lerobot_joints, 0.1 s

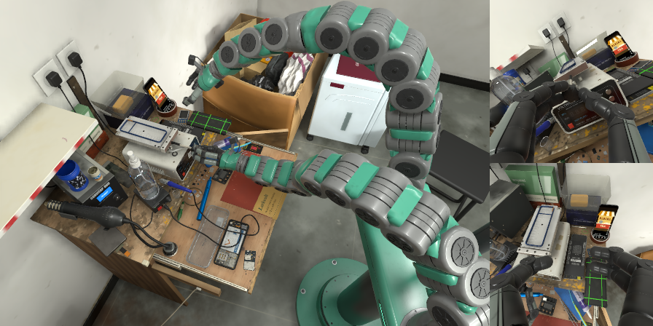R joints 29 7 1 23 31 9 47, 719 -508 1078, 70 -13 -71, -18 -98 0, 50, tips 0 -34 131, 12 33 132, -12 33 132. L joints -63 18 12 25 21 -24 34, 689 -364 959, 92 -38 0, -31 -77 -56, 16, tips 0 19 145, 12 -12 144, -12 -18 146. Camera 546 260 1786, -1 -56 -83, -100 2 0
{"right_j1.pos": 29.0, "right_j2.pos": 7.5, "right_j3.pos": 0.6, "right_j4.pos": 23.0, "right_j5.pos": 30.5, "right_j6.pos": 8.5, "right_j7.pos": 47.4, "right_grip.pos": 39, "right_thumb_x.pos": 0.0, "right_thumb_y.pos": -34.1, "right_thumb_z.pos": 131.1, "right_index_x.pos": 11.5, "right_index_y.pos": 32.6, "right_index_z.pos": 131.8, "right_middle_x.pos": -11.5, "right_middle_y.pos": 32.6, "right_middle_z.pos": 131.7, "left_j1.pos": -62.9, "left_j2.pos": 17.9, "left_j3.pos": 12.3, "left_j4.pos": 24.6, "left_j5.pos": 20.7, "left_j6.pos": -23.7, "left_j7.pos": 33.8, "left_grip.pos": 13, "left_thumb_x.pos": 0.0, "left_thumb_y.pos": 18.7, "left_thumb_z.pos": 144.9, "left_index_x.pos": 11.5, "left_index_y.pos": -11.9, "left_index_z.pos": 144.2, "left_middle_x.pos": -11.5, "left_middle_y.pos": -17.6, "left_middle_z.pos": 145.9}

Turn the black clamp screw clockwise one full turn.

{"right_j1.pos": 29.0, "right_j2.pos": 7.5, "right_j3.pos": 0.7, "right_j4.pos": 23.0, "right_j5.pos": 30.5, "right_j6.pos": 8.5, "right_j7.pos": 47.3, "right_grip.pos": 39, "right_thumb_x.pos": 0.0, "right_thumb_y.pos": -34.3, "right_thumb_z.pos": 131.1, "right_index_x.pos": 11.5, "right_index_y.pos": 32.9, "right_index_z.pos": 131.9, "right_middle_x.pos": -11.5, "right_middle_y.pos": 32.9, "right_middle_z.pos": 131.7, "left_j1.pos": -58.4, "left_j2.pos": 18.0, "left_j3.pos": 6.6, "left_j4.pos": 24.8, "left_j5.pos": 27.2, "left_j6.pos": -23.4, "left_j7.pos": 11.9, "left_grip.pos": 1, "left_thumb_x.pos": 0.0, "left_thumb_y.pos": 3.3, "left_thumb_z.pos": 138.5, "left_index_x.pos": 11.5, "left_index_y.pos": -8.2, "left_index_z.pos": 142.2, "left_middle_x.pos": -11.5, "left_middle_y.pos": -6.5, "left_middle_z.pos": 142.0}
